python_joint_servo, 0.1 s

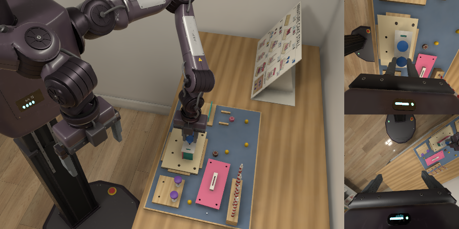R joints 162 10 -127 113 -40 57 -164, 376 -15 520, 0 0 -100, 0 100 0, 110. L joints 36 83 -72 114 -58 -19 55, 309 370 126, 0 0 -100, 86 51 0, 28. Torso joints 894. Base. Camera 782 -181 1114, -46 45 -76, 72 70 -2
right.servo_j([2.823, 0.177, -2.219, 1.979, -0.694, 0.989, -2.866])
right.gripper.move(0.110)
left.servo_j([0.625, 1.448, -1.254, 1.994, -1.021, -0.339, 0.962])
left.gripper.move(0.028)
torso.move(0.894)
base.move(0.000, 0.000, 0.000)

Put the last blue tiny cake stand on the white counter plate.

left.servo_j([0.624, 1.446, -1.255, 1.992, -1.019, -0.340, 0.961])
left.gripper.move(0.000)
